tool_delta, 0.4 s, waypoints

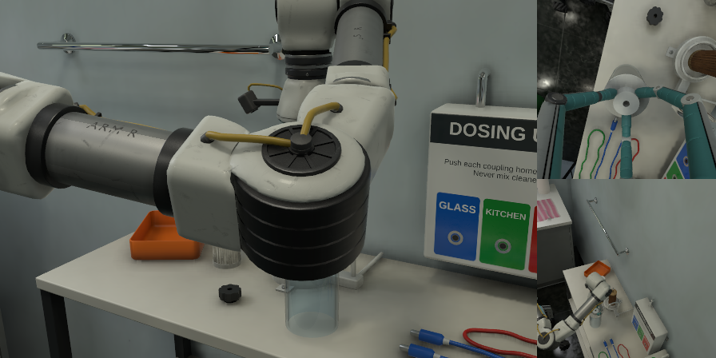R 48 297 765, 0 100 0, 70 0 71, 31, tips 0 -22 199, 19 10 199, -20 11 199. Base. Camera 456, -1 28 96, 100 3 0

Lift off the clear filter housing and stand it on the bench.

R500499512500500500485t501513497i484490494m514490495 B500500500
